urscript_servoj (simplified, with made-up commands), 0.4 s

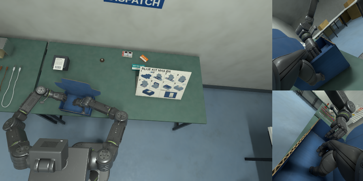R joints 60 20 -89 86 68 -42 -9, 472 64 816, 0 1 -100, 26 96 1, 45, tips 13 14 104, 18 76 105, 4 67 105, -11 70 102, -23 72 92. L joints 42 41 -51 71 114 -74 -88, 498 175 842, -5 -32 -94, 8 94 -33, 5, tips 11 -18 104, 17 -36 103, 4 -36 104, -9 -40 100, -24 -42 92. Torso joints 748. Base. Camera 96 -260 2227, 36 -10 -93, 3 -99 12
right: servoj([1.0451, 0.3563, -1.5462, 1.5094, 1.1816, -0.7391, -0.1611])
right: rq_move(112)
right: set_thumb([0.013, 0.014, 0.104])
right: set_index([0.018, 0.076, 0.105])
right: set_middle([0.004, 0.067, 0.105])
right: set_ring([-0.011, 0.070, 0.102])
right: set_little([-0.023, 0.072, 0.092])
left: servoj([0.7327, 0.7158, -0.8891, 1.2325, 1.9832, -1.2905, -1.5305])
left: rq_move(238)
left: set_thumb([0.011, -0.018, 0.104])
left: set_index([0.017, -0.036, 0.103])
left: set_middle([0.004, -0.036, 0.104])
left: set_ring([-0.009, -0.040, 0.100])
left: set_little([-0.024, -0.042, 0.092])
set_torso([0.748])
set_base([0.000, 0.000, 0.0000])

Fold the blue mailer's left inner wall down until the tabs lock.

right: servoj([1.0328, 0.3524, -1.5541, 1.4928, 1.1790, -0.7303, -0.1721])
right: rq_move(126)
right: set_thumb([0.013, 0.015, 0.104])
right: set_index([0.018, 0.069, 0.105])
right: set_middle([0.004, 0.068, 0.104])
left: servoj([0.7389, 0.7217, -0.8946, 1.2562, 1.9670, -1.2734, -1.5053])
left: rq_move(255)
left: set_thumb([0.016, -0.051, 0.092])
left: set_index([0.016, -0.029, 0.099])
left: set_middle([0.005, -0.030, 0.100])
left: set_ring([-0.010, -0.041, 0.101])
left: set_little([-0.023, -0.039, 0.091])
